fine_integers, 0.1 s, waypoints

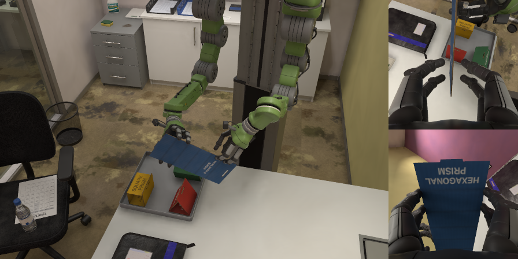R 618 -9 341, 79 61 3, 36 -44 -83, 113, tips 18 -66 148, 18 64 147, -18 64 147, -18 -65 147. L 517 130 317, 32 -51 -80, -80 -59 5, 30, tips 19 22 147, 18 -24 146, -18 -24 146, -18 23 147. Base. Camera 1363 602 1250, -63 -44 -64, -55 83 -2
61817,-854,34144,-16528,2656,-11806,11333,1829,-6557,14774,1842,6376,14673,-1842,6371,14706,-1842,-6532,14694,51736,12990,31747,24244,-11995,7636,2979,1857,2202,14666,1842,-2378,14626,-1842,-2388,14610,-1842,2302,14653,0,0,0

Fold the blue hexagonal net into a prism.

61829,-979,34025,-16533,2617,-11766,9839,1836,-3809,15025,1842,2045,14647,-1842,2139,14689,-1842,-1942,14692,52902,11927,29123,24869,-12515,7910,1929,1857,1534,14666,1842,-1853,14626,-1842,-1863,14610,-1842,1647,14653,58,-40,0
